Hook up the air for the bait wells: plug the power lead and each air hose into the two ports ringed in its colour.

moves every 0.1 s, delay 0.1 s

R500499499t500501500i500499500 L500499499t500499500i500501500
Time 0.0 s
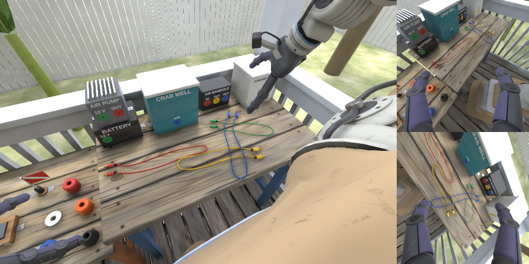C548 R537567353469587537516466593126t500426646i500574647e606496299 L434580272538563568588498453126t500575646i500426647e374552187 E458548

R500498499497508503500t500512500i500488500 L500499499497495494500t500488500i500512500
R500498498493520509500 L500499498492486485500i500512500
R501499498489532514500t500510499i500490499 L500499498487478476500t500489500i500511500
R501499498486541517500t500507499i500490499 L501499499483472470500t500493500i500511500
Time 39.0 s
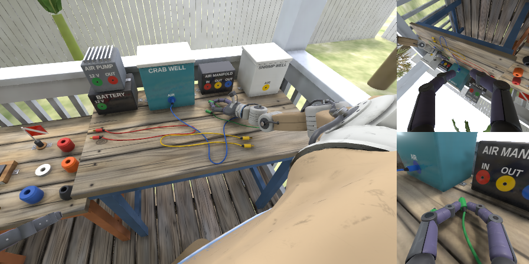C548 R519633417433527569571496571007t500489644i500513646e583578329 L435581271538563568419558492026t500522646i500479646e373544183 E458548

R519458490505512492500t500511496i500481492e531465499
R525456489506513492500e527460501
R527458487506512492500t500515493i500477489
R527458486506512493500t500519490i500473486
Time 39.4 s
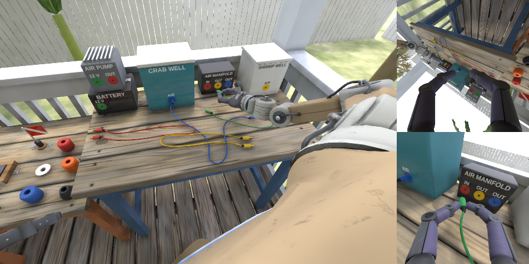C548 R529616414450529582581482556009t500487646i500513646e597563328 L435580271538563568419558492026t500522646i500479646e373544183 E458548

R526456485507513493500t500522488i500470483
R525455483508513493500t500525486i500466480
R524455481509513494500t500527484i500463476
R521456481510513494500t500528483i500461475
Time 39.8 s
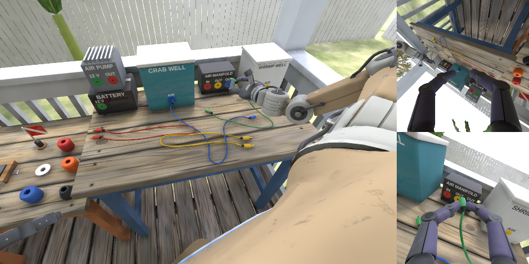C548 R540597407469525592587468538008t500488645i500513645e602544329 L435580271538563568419558492026t500522646i500479646e373544183 E458548

R514459480509512495500
R505463478507510496500
R489471477504504500500
R473480477501499504500
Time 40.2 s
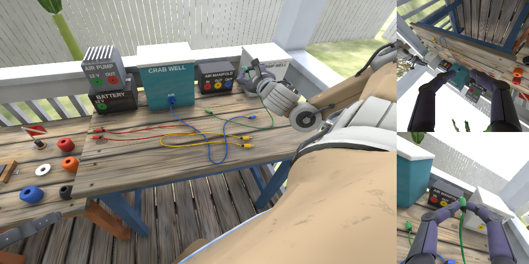C548 R544581398485517597589459521007t500488645i500513645e602541329 L435580271538563568419558492026t500522646i500479646e373544183 E458548

R462490482500497505500
R456500487500496505500e476587484
R453507491500496505500e465589477
R452511494500496505500e456577475
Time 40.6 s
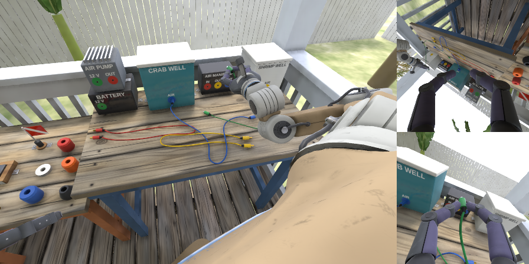C548 R527579392479518596590466526007t500488645i500513645e597567326 L435580271538563568419558492026t500522646i500479646e373544183 E458548

R451511495500496505500e453559477
R456510495500496505500e459536486
R465508495500496504500
R478506497500497502500
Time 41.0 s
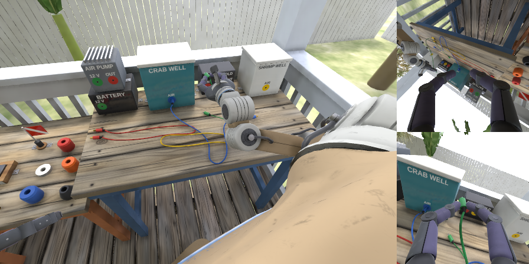C548 R508584391473517595591473531007t500488645i500513645e577594317 L435581271538563568419558492026t500522646i500479646e373544183 E458548

R489502498t500525485i500464478
Rt500520490i500472485
Rt500514493i500480491
Rt500512494i500482492
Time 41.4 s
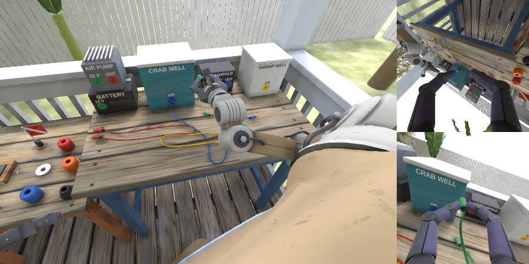C548 R503586390471517594591474532008t500488645i500513646e573596316 L435580271538563568419558492026t500522646i500479646e373544183 E458548

hold
Rt500513494
R501499499
hold
R501499499
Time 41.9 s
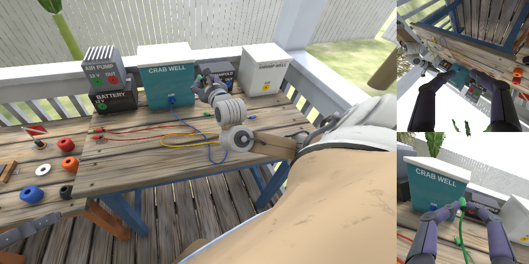C548 R503586390471517594591474533008t500487645i500513646e573596316 L435580271538563568419558492026t500522646i500479646e373544183 E458548

hold
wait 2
B505504504
B513510512
B522517520
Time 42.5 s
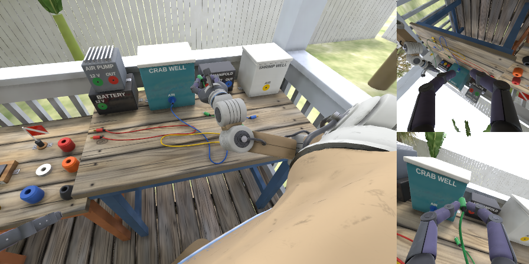C548 R503586390471517594591474533008t500487645i500513646e572596316 L434580271538563568418557492026t500522646i500479646e372544183 E458548

B529524527
B535530533
B540533537
Rt500514494i500483493 B543535540
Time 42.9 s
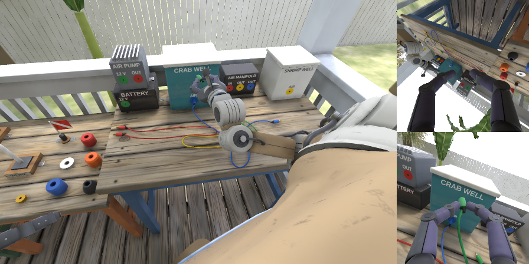C548 R503586390471517594591474533008t500487645i500513646e572596316 L434581271538563568419558492026t500522646i500479646e372544183 E458548

B541534539
B540533537
B536530533
R501498498 B530525528
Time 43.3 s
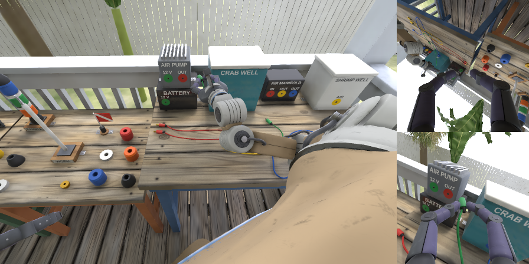C548 R504586390471517594591474532009t500488645i500513646e574596316 L435581271538563568419558492026t500522646i500479646e373544183 E458548

B523519522
B515512514
hold
hold
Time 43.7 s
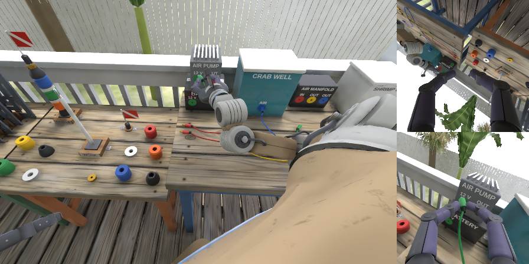C548 R504586390471517594591473532009t500488645i500513646e575596316 L435581271538563568419558492026t500522646i500479646e374544183 E458548

hold
hold
hold
hold
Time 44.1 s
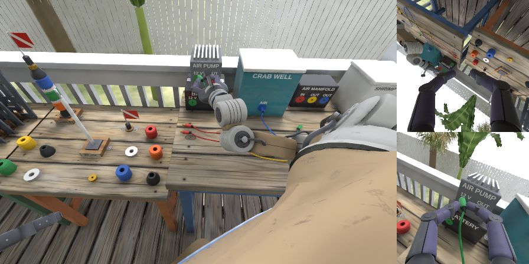C548 R503586390471517594591474532009t500488645i500513646e573596316 L435580271538563568419558492026t500522646i500479646e373544183 E458548

hold
hold
hold
hold
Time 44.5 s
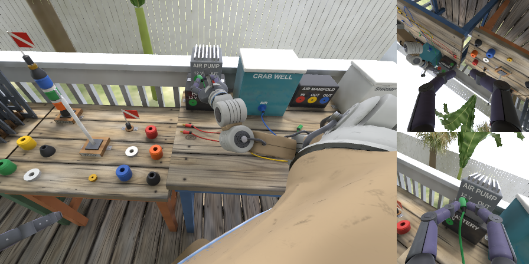C548 R503586390471517594591474532009t500488645i500513646e573596316 L435580271538563568419558492026t500522646i500479646e373544183 E458548

R499503498499501503500
R497509496498503506500
R495517495497506511500
R493522494496507514500
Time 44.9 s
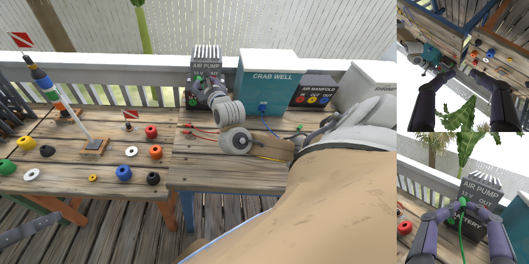C548 R503588390472517595593478531009t500488645i500513646e572598314 L435580271538563568419558492026t500522646i500479646e373544183 E458548

R493524493496508516500e477518476
R493526493496509517500e475518473
R492527493495508516500
R492526493495508516500
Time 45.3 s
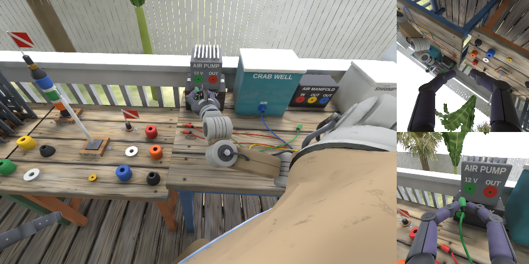C548 R500599387480517596598503520009t500488645i500513646e562605305 L435581271538563568419558492026t500522646i500479646e373544183 E458548

R493526493495508517500
R493526493495509517500
R493525494495509516500
R493525495496508517500
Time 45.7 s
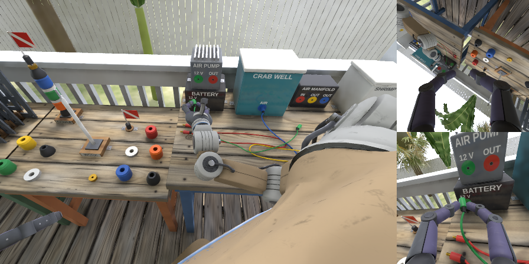C548 R496611385487520597596528507009t500488645i500513646e553609297 L435580271538563568419558492026t500522646i500479646e373544183 E458548

R494525497495508517500
R495521502495508516500t500516493i500481492
R497515511495508516500t500514493i500483493
R500510519495508516500
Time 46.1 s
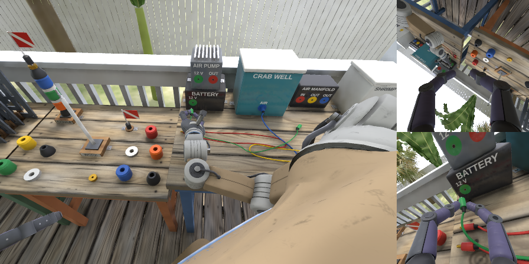C548 R493622384494524597586551492008t500488645i500513646e545610292 L435580271538563568419558492026t500522646i500479646e373544184 E458548

R502505519496506512500t500517492i500478490e490496512
R502502514498504508500t500519490i500474487
R502500507499502504500i500475488
Rt500513494i500482493
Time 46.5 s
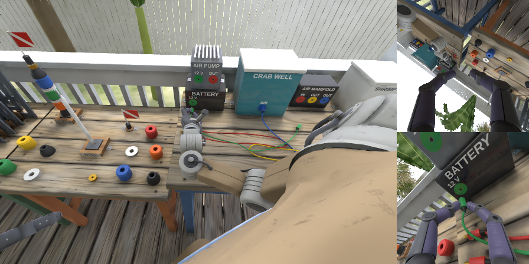C548 R493626392499528596573565482008t500488645i500513646e540608296 L435580271538563568419558492026t500522646i500479646e373544183 E458548

hold
hold
R501499503t500515492i500478490
R501499507t500518491i500474487
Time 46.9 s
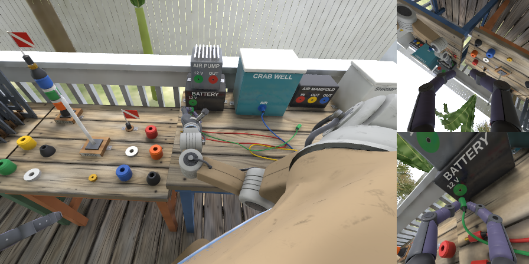C548 R494626392499529596573566481009t500488645i500514646e540608296 L435580271538563568419558492026t500522646i500479646e373544183 E458548

R501499510499500500500t500519490i500473486
R501498511
R502498511
R502499510
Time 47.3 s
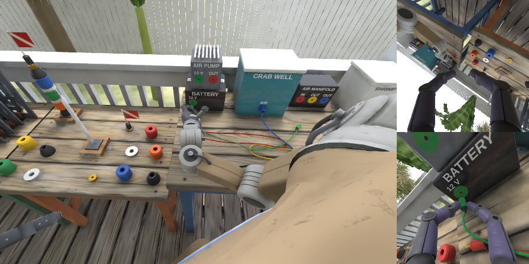C548 R494626397499529596573566481008t500489645i500513646e539607299 L435580271538563568419558492026t500522646i500479646e373544183 E458548

R501499510
R501498509500500501500
R502498510
R502498511
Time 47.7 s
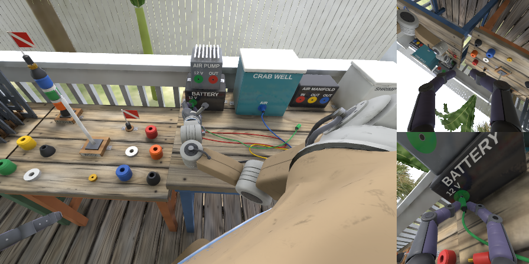C548 R494626401499530596572566481008t500489645i500514646e539606301 L435580271538563568419558492026t500522646i500479646e373544183 E458548

R502498513t500522488i500467482
R503498514t500526485i500462477
Rt500528482i500457471
R502499509500500500500t500530481i500452464
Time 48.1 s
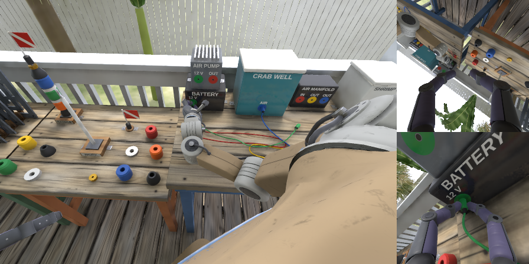C548 R494626405498530595572566480007t500490643i500514646e538606304 L435580271538563568419558492026t500522646i500479646e373544184 E458548

R502499503t500533477i500449458
R501500497t500534476i500448455
R501500497i500448455
R501500497
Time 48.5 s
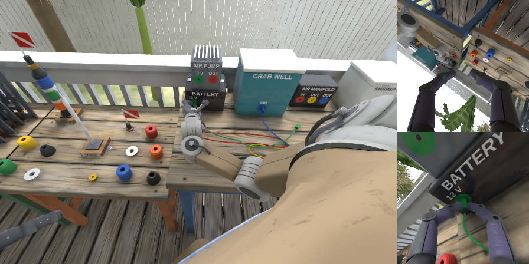C548 R494626404499530595572566480006t500491643i500514646e538606303 L435581272538563568419558492026t500522646i500479646e373544184 E458548

hold
hold
R501499499t500527483i500456470
Rt500510496i500483493
Rt500499500i500501500
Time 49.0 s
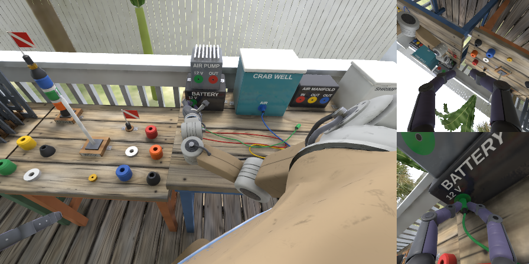C548 R494626403498530595572566481006t500491643i500514646e538606302 L435580271538563568419558492026t500522646i500479646e373544183 E458548

R500498498500499500500t500497500i500503500
R501497495500498498500t500496500i500504500
R501496492500496495500t500492501i500505499
R502495487500493491500t500492502e515502501
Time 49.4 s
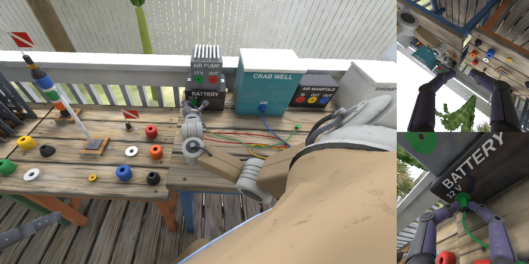C548 R494625402497530595574564482015t500486644i500518647e539606302 L435580271538563568419558492026t500522646i500479646e373544183 E458548

R502494483500491487500t500494502i500503500
R502493481500490486500t500497501
R501493481500489486500
R501493484500489486500t500499500
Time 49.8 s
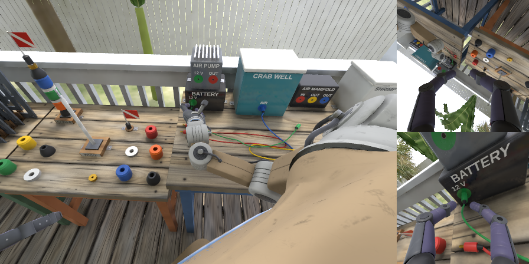C548 R494623395490532594587549493026t500479646i500522646e547607301 L435580271538563568419558492026t500522646i500479646e373544183 E458548

R501492488500489485500
R500491492500490486500
R499491494500490486500
R499490496500490486500
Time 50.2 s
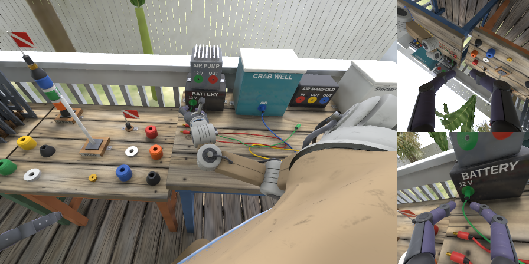C548 R493620390482535592595529508026t500478646i500522646e554607302 L435580271538563568419558492026t500522646i500479646e373544183 E458548

R499489497500490486500
R499489496500489486500e511492514
R499490496500490487500e511492514
R499492497500492490500
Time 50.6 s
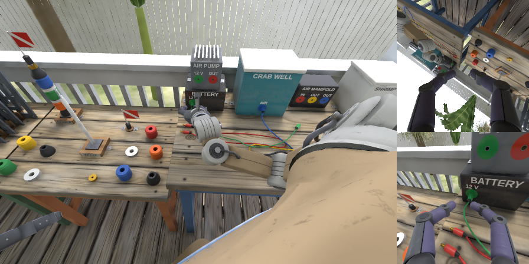C548 R493617388476540588597508523026t500478646i500522646e560605306 L435581271538563568419558492026t500522646i500479646e373544183 E458548

R499494498500495493500
R500496498
R500497499500499499500
hold
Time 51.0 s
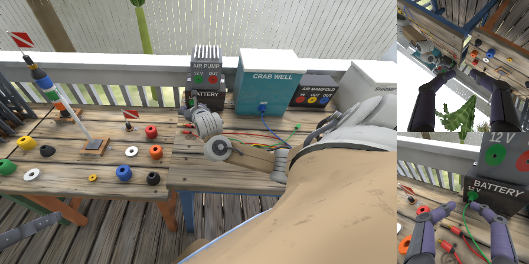C548 R492615388474542587596499529026t500478646i500522646e561603309 L435581271538563568419558492026t500522646i500479646e373544183 E458548

R501499499
B500501499
B499505490
B497512473
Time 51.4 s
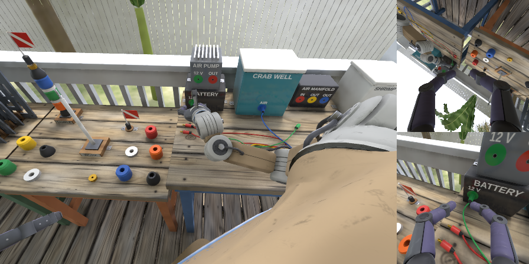C548 R492615388474542587596499529026t500478646i500522646e561603309 L435581271538563568419558492026t500522646i500479646e373544183 E458548

B496520457
R500497498500500500500 B495527445
B494529440
B494527442
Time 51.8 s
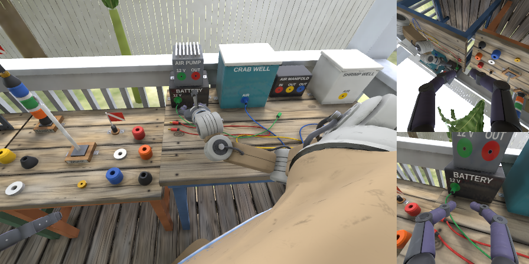C548 R492615388474543587596499529026t500478646i500522646e561603312 L435581271538563568419558492026t500522646i500479646e375544181 E458548

B495523452
B497515468
B499507486
hold
